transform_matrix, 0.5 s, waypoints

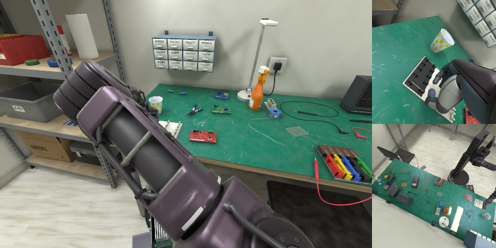R 552 -422 44, -6 -3 -100, 39 -92 1, 5, tips 15 26 90, 15 52 92, 6 36 62, -8 33 55, -18 33 50. Base. Head -54 36. Camera 85 -55 448, 49 -66 -57, -81 -59 0
matrix: 0.917 0.394 -0.064 0.552 0.392 -0.919 -0.034 -0.422 -0.072 0.006 -0.997 0.044; gripper: 0.005; thumb: 0.015 0.026 0.090; index: 0.015 0.052 0.092; middle: 0.006 0.036 0.062; ring: -0.008 0.033 0.055; little: -0.018 0.033 0.050
base: 0.000 0.000 0.000
head: -0.937 0.624

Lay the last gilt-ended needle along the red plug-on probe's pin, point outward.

matrix: 0.917 0.394 -0.058 0.565 0.393 -0.919 -0.033 -0.416 -0.066 0.008 -0.998 0.030; index: 0.014 0.052 0.092; ring: -0.008 0.034 0.055; little: -0.017 0.033 0.050
